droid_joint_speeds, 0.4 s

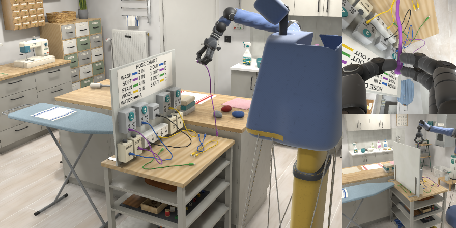R joints 117 77 -97 120 -69 19 -4, 683 -388 580, 34 45 -83, -81 59 -1, 4, tips 0 -15 159, 15 10 160, -15 14 160. Torso joints 895. Base. Camera -515 1993 1134, 49 -81 -32, -86 -51 -2

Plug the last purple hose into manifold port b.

[0.01, -0.20, -0.01, 0.40, 0.25, -0.39, 0.78, 1.00, 0.000, 0.000, 0.000, 0.000, 0.000, 0.000, 0.000, 0.000, 0.000, 0.001, 0.000, 0.000, 0.000]
